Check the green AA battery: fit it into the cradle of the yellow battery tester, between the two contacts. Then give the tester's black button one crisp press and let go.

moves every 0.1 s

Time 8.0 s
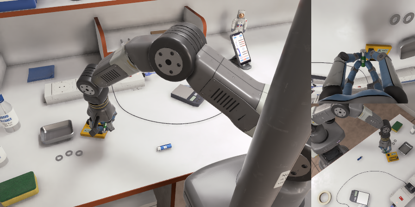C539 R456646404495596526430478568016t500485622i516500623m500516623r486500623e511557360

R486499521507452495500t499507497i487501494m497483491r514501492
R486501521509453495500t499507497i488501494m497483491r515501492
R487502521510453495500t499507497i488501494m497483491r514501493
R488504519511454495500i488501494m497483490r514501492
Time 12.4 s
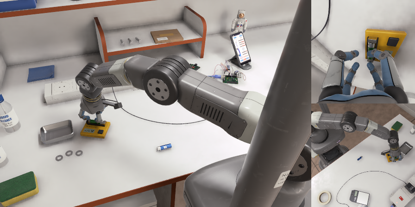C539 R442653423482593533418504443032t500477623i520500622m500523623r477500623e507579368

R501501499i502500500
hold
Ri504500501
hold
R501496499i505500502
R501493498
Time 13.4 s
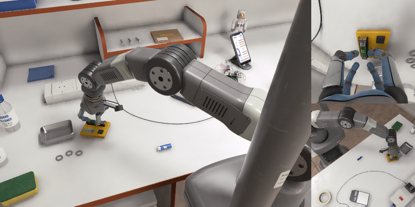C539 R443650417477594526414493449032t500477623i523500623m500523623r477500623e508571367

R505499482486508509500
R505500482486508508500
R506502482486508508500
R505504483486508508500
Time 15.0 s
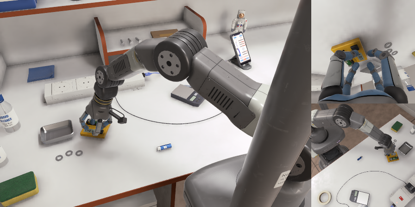C539 R445652406463593502411465471032t500477623i523500623m500523623r477500623e513564369

R501497500t500494500i506500500m500506500r494500500
R501490499501500500500t500483500i517500500m500517500r483500500
R502480498502500499500
R505469496504501498500
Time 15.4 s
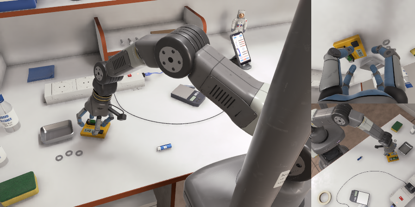C539 R445647406464593504411467470061t500462623i536500624m500536623r464500623e513561368

R509462494505501498500
R514461491505501497500
R518463489505501497500
R521468487505501497500
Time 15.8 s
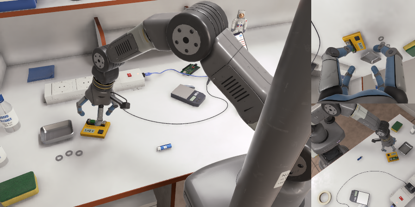C539 R452631403467594512409472469066t500460623i540500623m500540623r460500623e519547362

R522473486505501497500
R517482489504501497500
R510490493503501498500
R505495497
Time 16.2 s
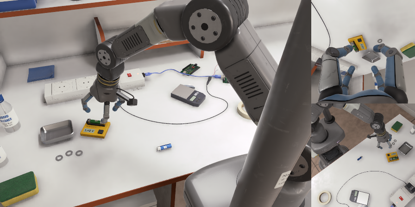C539 R458624399471594518408477469066t500460623i540500623m500540623r460500623e525539356

hold
hold
hold
hold
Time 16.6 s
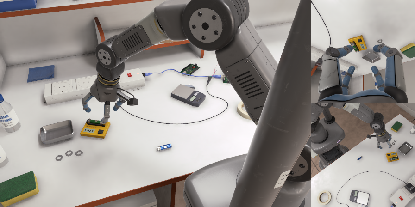C539 R458624399471594518408477469066t500460623i540500623m500540623r460500623e525539356

hold
hold
hold
hold
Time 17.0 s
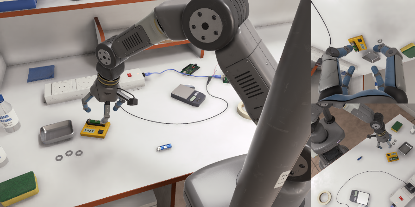C539 R458624399471594518408477469066t500460623i540500623m500540623r460500623e525539356

done
